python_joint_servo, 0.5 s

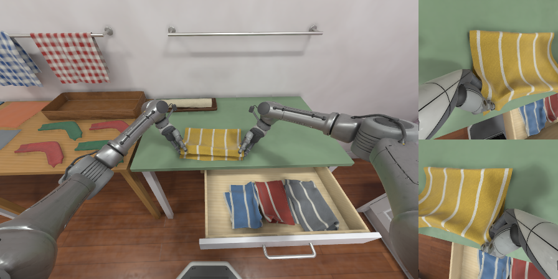R joints 65 47 -74 80 112 -69 62, 617 -148 848, -69 58 -43, 53 0 -85, 0, tips 17 41 135, 24 53 135, 8 54 137, -11 51 132. L joints 47 28 -31 75 78 -98 64, 630 118 848, -70 -57 -43, -53 1 85, 0, tips 18 -46 135, 26 -57 136, 7 -56 138, -11 -52 132. Torso joints 727. Base. Head 0 46. Camera 138 0 1426, 69 0 -72, 0 -100 0
right.servo_j([1.128, 0.829, -1.286, 1.388, 1.950, -1.209, 1.083])
right.gripper.move(0.000)
right.move_thumb(0.017, 0.041, 0.135)
right.move_index(0.024, 0.053, 0.135)
right.move_middle(0.008, 0.054, 0.137)
right.move_ring(-0.011, 0.051, 0.132)
left.servo_j([0.815, 0.493, -0.545, 1.311, 1.370, -1.708, 1.125])
left.gripper.move(0.000)
left.move_thumb(0.018, -0.046, 0.135)
left.move_index(0.026, -0.057, 0.136)
left.move_middle(0.007, -0.056, 0.138)
left.move_ring(-0.011, -0.052, 0.132)
torso.move(0.727)
base.move(0.000, 0.000, 0.000)
head.move(0.000, 0.799)

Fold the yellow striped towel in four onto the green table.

right.servo_j([1.128, 0.828, -1.285, 1.387, 1.950, -1.209, 1.082])
right.gripper.move(0.022)
right.move_thumb(0.015, 0.032, 0.134)
right.move_index(0.025, 0.070, 0.135)
right.move_middle(0.007, 0.069, 0.135)
right.move_ring(-0.011, 0.068, 0.131)
left.servo_j([0.815, 0.493, -0.545, 1.310, 1.370, -1.708, 1.125])
left.gripper.move(0.022)
left.move_thumb(0.016, -0.031, 0.134)
left.move_index(0.025, -0.069, 0.136)
left.move_middle(0.007, -0.070, 0.135)
left.move_ring(-0.011, -0.069, 0.132)
